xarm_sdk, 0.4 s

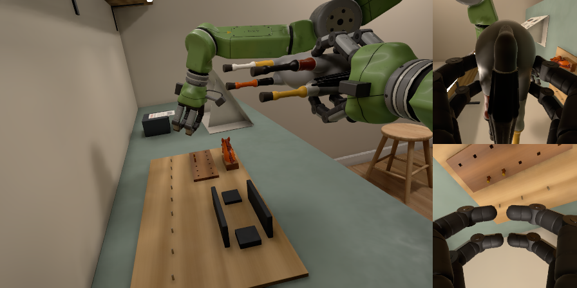R 626 -446 116, 30 -19 -93, 54 84 0, 9, tips 18 -15 129, 18 10 128, -18 10 128, -18 -10 128. L 442 -82 283, -15 -99 -2, 6 1 -100, 58, tips 19 37 146, 18 -37 146, -18 -35 146, -18 36 146. Base. Camera 733 260 359, -24 -89 -38, -94 31 -12
right.set_servo_cartesian([626.2, -446.0, 116.1, 180.0, 21.0, 147.0])
right.set_gripper_position(62)
right.move_thumb(18.2, -15.4, 128.9)
right.move_index(18.4, 9.7, 127.8)
right.move_middle(-18.4, 10.0, 128.2)
right.move_ring(-18.4, -9.5, 128.1)
left.set_servo_cartesian([441.9, -82.4, 283.4, -91.3, 3.2, 171.3])
left.set_gripper_position(391)
left.move_thumb(18.6, 37.1, 145.9)
left.move_index(18.4, -36.9, 146.2)
left.move_middle(-18.4, -35.5, 146.3)
left.move_ring(-18.4, 36.1, 146.4)
base.move(0.0, 0.0, 0.0)

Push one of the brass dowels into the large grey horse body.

right.set_servo_cartesian([629.8, -453.6, 101.7, 179.6, 21.4, 141.3])
right.set_gripper_position(98)
right.move_thumb(18.2, -15.5, 130.7)
right.move_index(18.4, 15.4, 130.7)
right.move_middle(-18.4, 15.3, 131.1)
right.move_ring(-18.4, -15.8, 131.1)
left.set_servo_cartesian([413.5, -94.9, 290.9, -88.1, -14.1, 173.5])
left.set_gripper_position(291)
left.move_thumb(18.4, 7.7, 137.3)
left.move_index(18.4, 5.5, 130.4)
left.move_middle(-18.4, 7.3, 129.6)
left.move_ring(-18.4, -7.7, 129.7)
base.move(0.1, -0.1, 0.0)
